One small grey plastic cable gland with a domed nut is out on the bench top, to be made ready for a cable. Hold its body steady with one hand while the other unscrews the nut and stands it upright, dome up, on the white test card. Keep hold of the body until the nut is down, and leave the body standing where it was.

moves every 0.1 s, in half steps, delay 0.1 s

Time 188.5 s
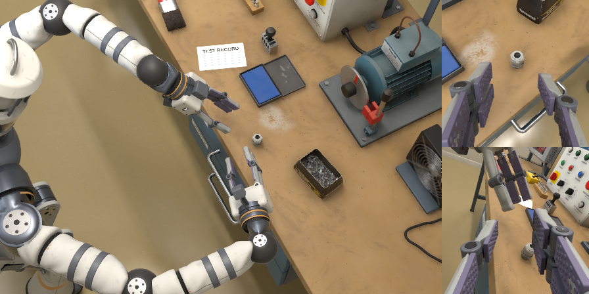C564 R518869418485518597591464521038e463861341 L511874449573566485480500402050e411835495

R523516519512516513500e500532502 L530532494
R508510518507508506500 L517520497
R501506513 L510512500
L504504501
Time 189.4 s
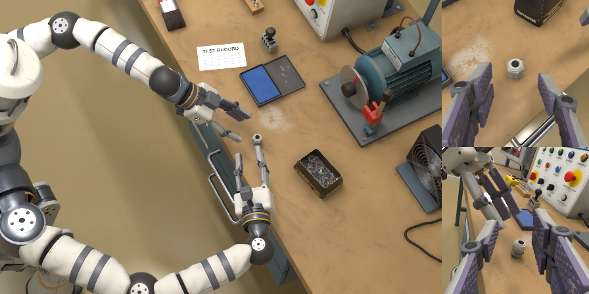C564 R523872421493510599595470510038e463869341 L516880447575565484479500402050e415842491

L515514497
L524522495
L528526494
L528526494
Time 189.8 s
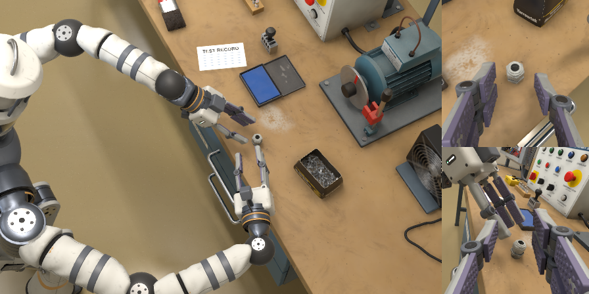C564 R523872421493510599595470510038e463869341 L520884446574565484479500402042e417845487

L526522495500500498500
L524520495
L519514496
L513510497
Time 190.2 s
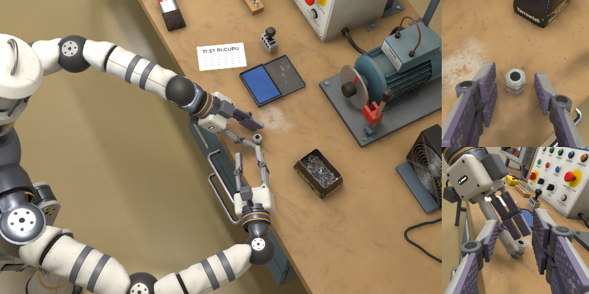C564 R523872421493510599595470510038e463869341 L525889445575565483478500402042e419851480

L507506497
hold
L502500500
L500500500500500500471
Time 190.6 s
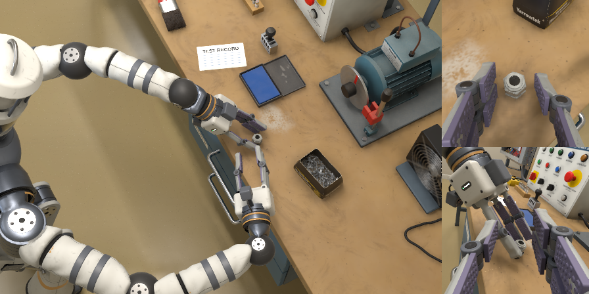C564 R523872421493510599595470510038e463869341 L527890445575564484479500402042e420853476

L500500500
hold
hold
hold
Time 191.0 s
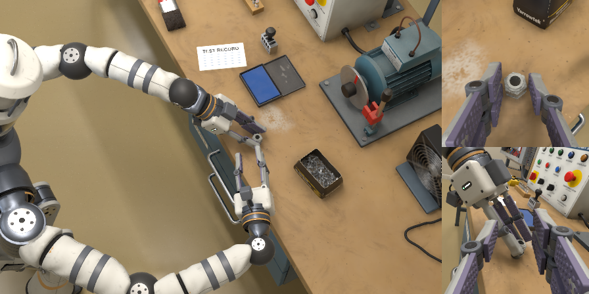C564 R523872421493510599595470510038e463869341 L527890445575564484479500402029e420853476

hold
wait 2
R501500504 L500496500
R501502506 L500488500
R500504510e501514506 L500480502501502496500
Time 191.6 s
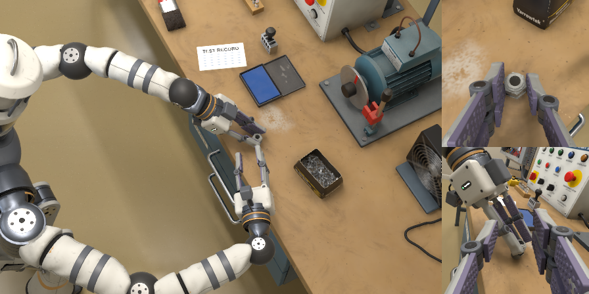C564 R523872422493510599595470510038e463869341 L527890445575564484479500402023e420853476

R499506514 L497474504502504492500
R498508520 L492474509501506486500
R497508524 L487472512502510480500
R498510528e503516513 L485476515503512474500
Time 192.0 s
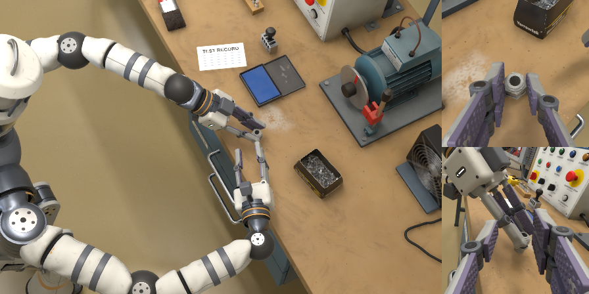C564 R522873425493510599595470510038e464871343 L526884446579559482476503403023e419850481

R499512533 L483480515506514471500
R498514536 L479486514506518471500e475496570
R498512536 L476486515504518470500e479518571
R496512536e500502510 L478484516505518468500e479538569
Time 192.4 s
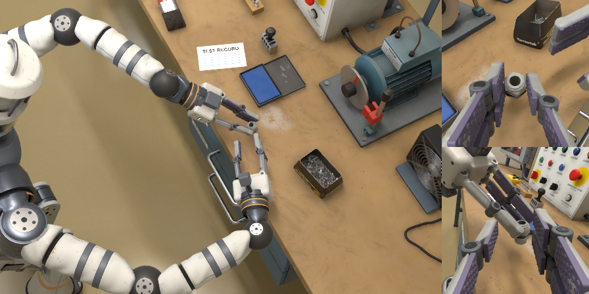C564 R522876432493510599595470510038e465874346 L522880449587542475467513406023e414845495

R497514534e505510515 L481484514505516466500e479554561
R498512530 L481482514505516466500e478564557
R501510527 L481482514505516466500e475576552
R500506520 L485486515504514470500e478580538
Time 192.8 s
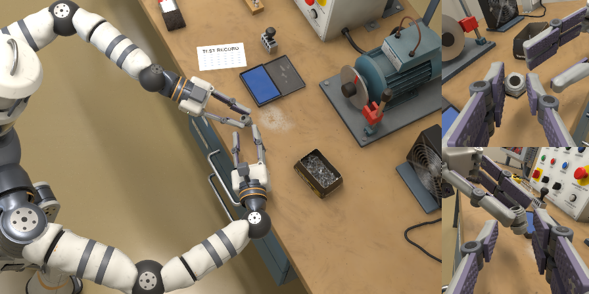C564 R521878439493510599595470510038e466876350 L517876452591523466461525411023e410855509

R499506516 L487490514503512474500e480578526
R499502512 L491490512502508480500e485558515
R500506508 L494496509502504488500e490542508
L499498504501502494500e496522501
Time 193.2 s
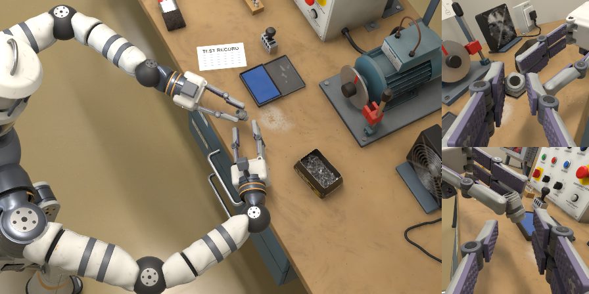C564 R521879442493510599595470510038e466876352 L514874454591509459459534415023e406869515

hold
hold
hold
hold
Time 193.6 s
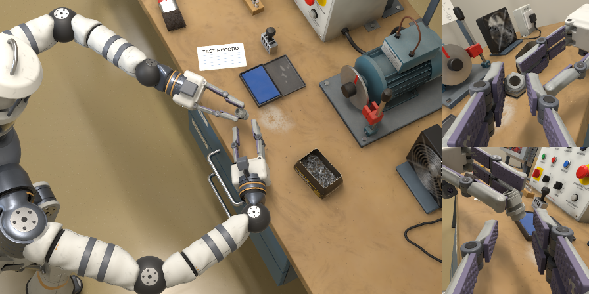C564 R521879443493510599595470510038e466876352 L514874455591507459459535416023e405871515

R499500506
R499500512
R500500520498498500500
R499500526
R498502530
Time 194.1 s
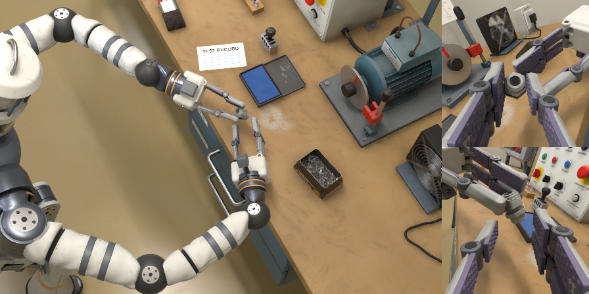C564 R521879445493511599595470510038e467876354 L514874455591508459459535416023e405871515

R498504528
R500502520
R499502514
hold
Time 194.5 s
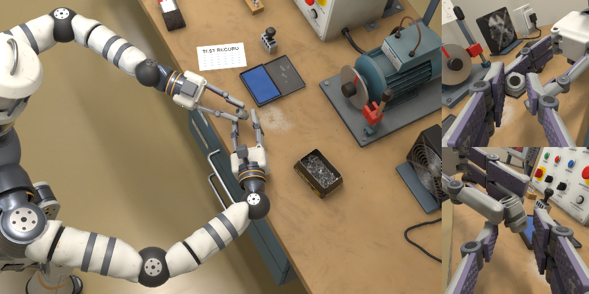C564 R521880451492511599595470511038e468876358 L514874455591508459459535416023e405871515

hold
hold
R500498500500500500462
hold
R500500500
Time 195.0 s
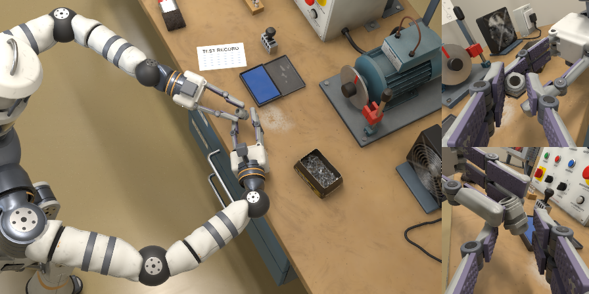C564 R521880451492511599595470511038e468876358 L514874455591508459459535416023e405871515

hold
hold
hold
hold
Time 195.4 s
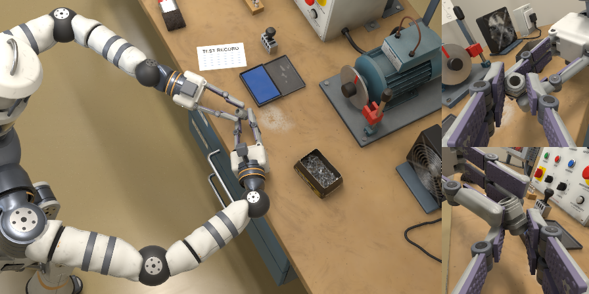C564 R521880451492511599595470511023e468876358 L514874455591508459459535416023e405871515

hold
L500500500500500500512
hold
hold
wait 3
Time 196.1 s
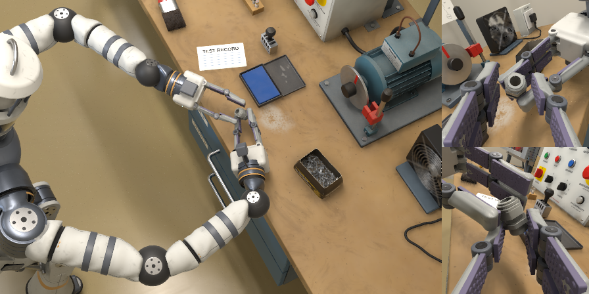C564 R521880451492511599595470511023e468876358 L514874455591508459459535416036e405871515

L500498498505500503500
L500498498514498513500
L501496494524496523500e510398490
L499498494536494534500
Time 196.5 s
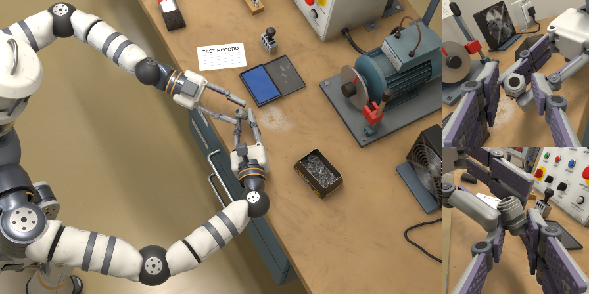C564 R521880451492511599595470511023e468876358 L514874454591512460458537417036e406866515

L499498496543492540500
L501492506541490539500e502346411
L502492509537490536500e507416420
L500494502539492539500e517470428
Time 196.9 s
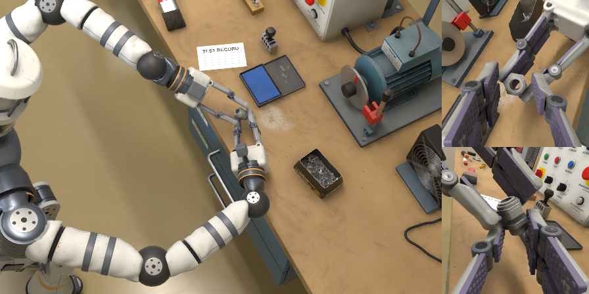C564 R521880451492510599595470511023e468877358 L515872454584547474451548427036e408835503

L497496495542492542500
L496496491539494539500
L497498493530496531500
L499500496531512517500
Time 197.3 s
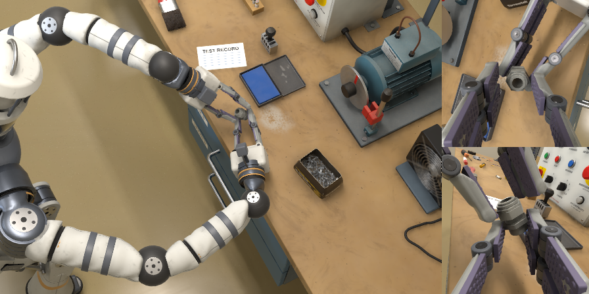C564 R521880451492511599595470511023e468876358 L514871454570571493442552437036e412832486

L500502498540536506500
L500504500551556501500
L502504500558566498500
L502502500560572498500
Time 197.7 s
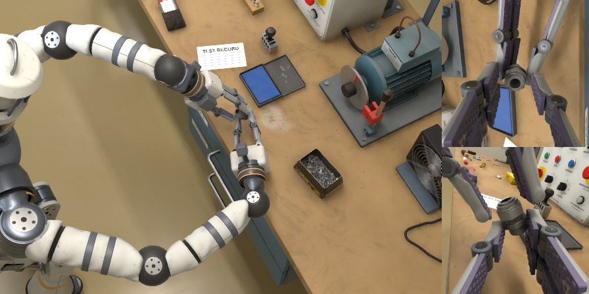C564 R521880451492511599595470511023e468876358 L514871453564577500425562476036e415834478

L502502500560572498500
L502502500562572499500e503512505
L502502500562572499500
L502502500557568500500
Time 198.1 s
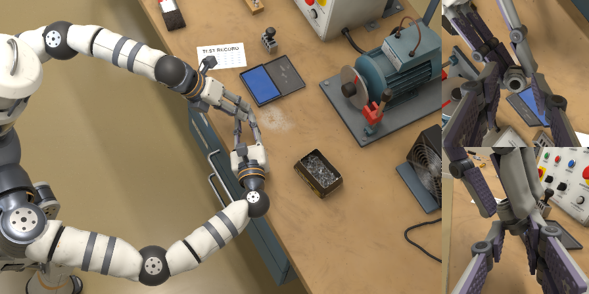C564 R521880451492511599595470511023e468876358 L515872453564577500431558542036e415835478

L502502500551562499500
L500502498535542499500
L500500500516518499500
hold
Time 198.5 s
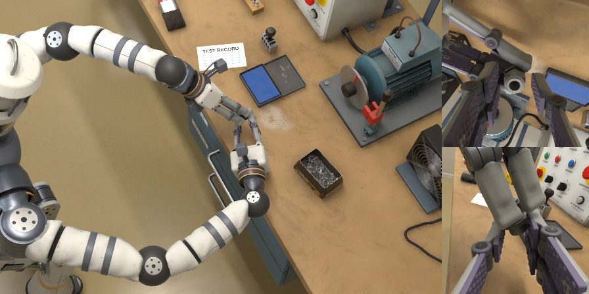C564 R521880451492511599595470511023e468876358 L515872453564577499454539580036e415836478

hold
L500502500498496500500
L500502500498494498477
hold
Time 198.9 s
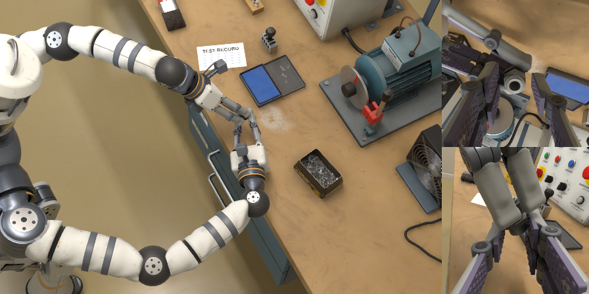C564 R521880451492511599595470511023e468876358 L515872454565576500454539580036e415836478

L500500500498498500500
hold
L500500500
hold
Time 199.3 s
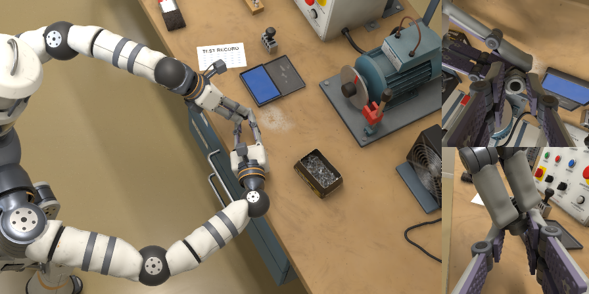C564 R521880451492511599595470511023e468876358 L515872453565576501452540578023e415835479

L500500500496496501500
L500500500478474499500
L500500500457450499500
L500500500443432500500
L500500502434424500500
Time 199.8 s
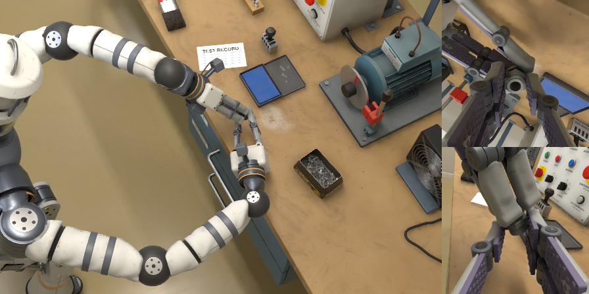C564 R521880451492511599595470511023e468876358 L515872453565576501444548567023e415835478

L500500500431420500500
L500500502431418500500e500500500
L500500500429418499500
L500500500431418500500
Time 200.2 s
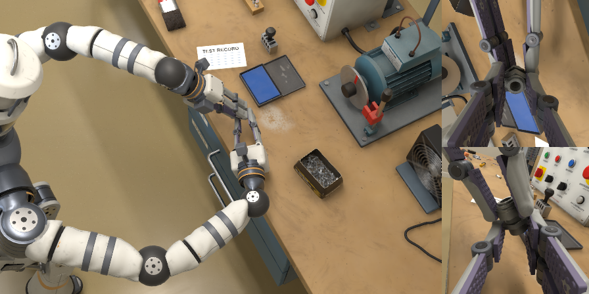C564 R521880452492511599595470511023e468876358 L515872453565576501424565492023e415835477

L500500500431420500500
L500500500431420500500
L500500500431420500500e497498504
L498500500431418500500
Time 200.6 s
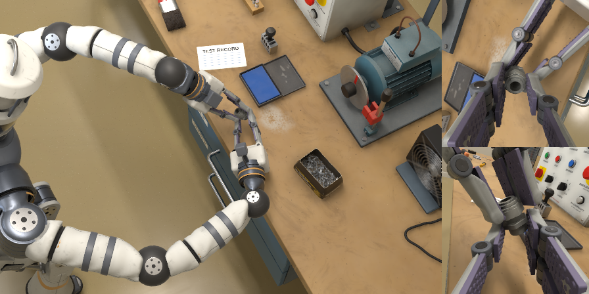C564 R521880451492511599595470511023e468877358 L515872453565576500445547431023e415834477

L498500500431418500500
L500500500431418500500
L500500500431420500500
L500500500431418500500e500500500
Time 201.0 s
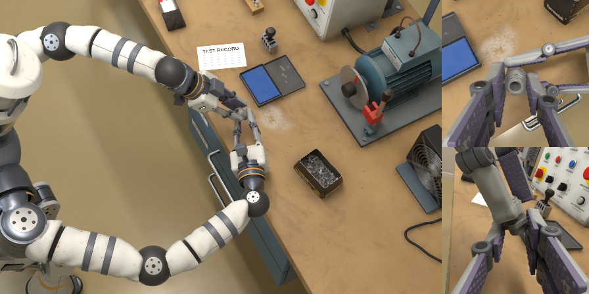C564 R521880451492511599595470511023e468876358 L515872454565576501505497400023e414833476

L500500500433418500500
L500500500431418498500
L500500500431418498500
L498500500431418500500
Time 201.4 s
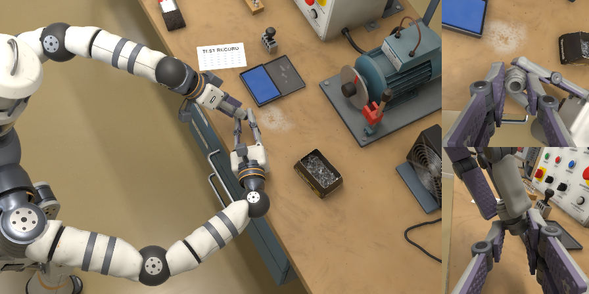C564 R521880451492511599595470511023e468877358 L515872453565576501557452433023e414832476

L500500500431418500500
L500500500431418500500
L500500500431418500500e498498500
L500500500433420498500
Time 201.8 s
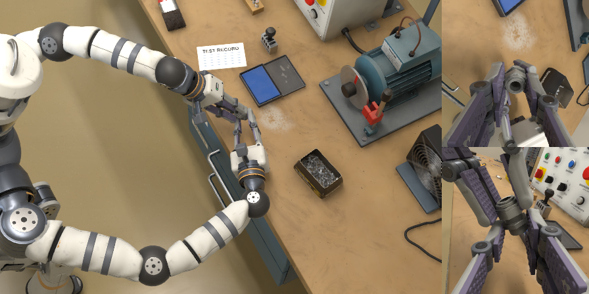C564 R521880451492511599595470511023e468877358 L515872454565576500576435504023e413831475

L500500500437426499500
L500500500445436499512
L500500500467460499500
L500500498488484499500
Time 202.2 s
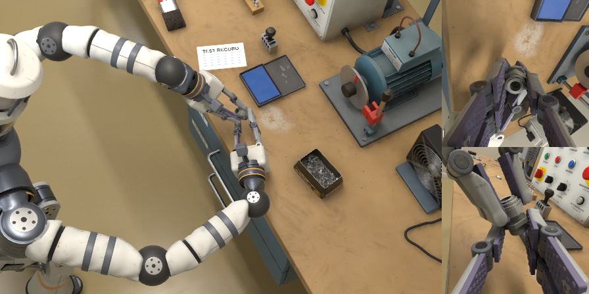C564 R521880451492511599595470511023e468876358 L515872454565576500556452567023e413830475

hold
hold
hold
L500500500504506499500
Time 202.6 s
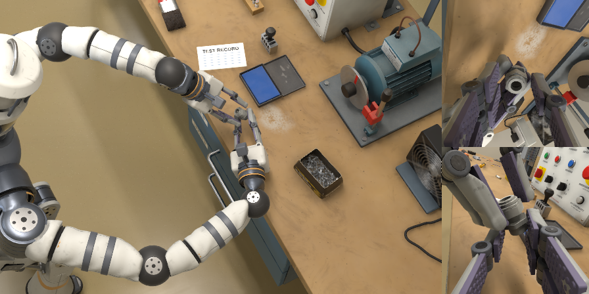C564 R521880451492511599595470511023e468876358 L515872453565576501551456574035e413830474

L500500500525528499500
L500500502547554500500
L500500500563574501500
L500500500571582501500
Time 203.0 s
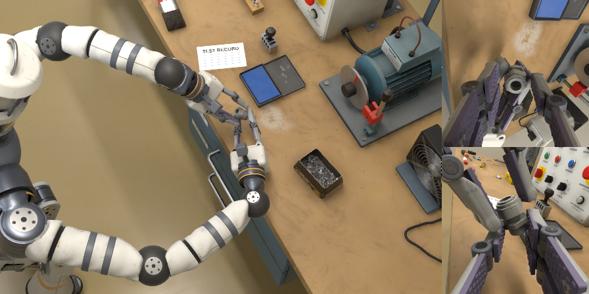C564 R521880451492511599595470511023e468876358 L515872453565576501564444554035e413830474

L500500500575586502500e505512507
L500500500575588502500
L500500502573588501500
L500500500574588499500
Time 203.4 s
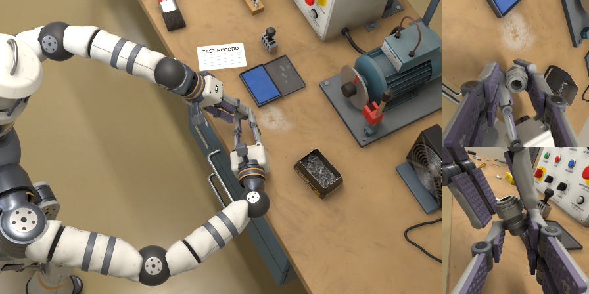C564 R521880451492511599595470511023e468876358 L515872453565576501574437476035e414832476

L500500500576588500500
L500500500576586500500
L500500500576588500500
L500500500575588502500
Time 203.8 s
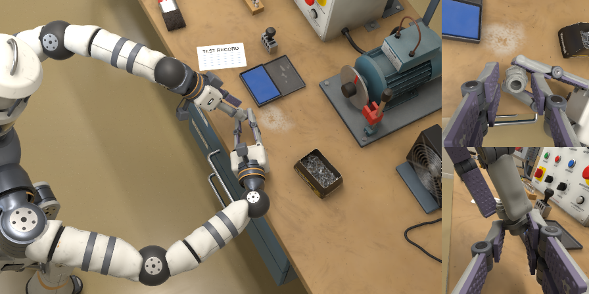C564 R521880451492511599595470511023e468876358 L515872454565576501537470412035e414832477

L500500500575588502500e505512503
L500500500575586502500
L500500500574586499500
L500500500576588500500
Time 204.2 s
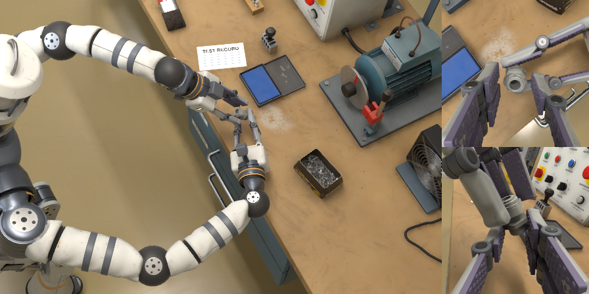C564 R521880451492511599595470511023e468877358 L515872454565576501476522406035e414834477

L500500500576588500500
L500500500575588502500
L500500500575588502500
L500500500575588502500e504510503
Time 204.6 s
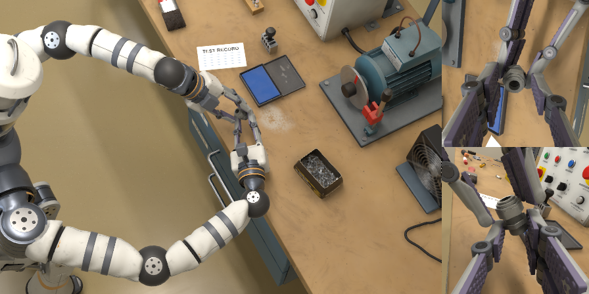C564 R521880451492511599595470511023e468877358 L515872454565576501430560461035e414834478

L502500500574588499500
L502500502576588500500
L500500500576588500500
L500500498576586500500
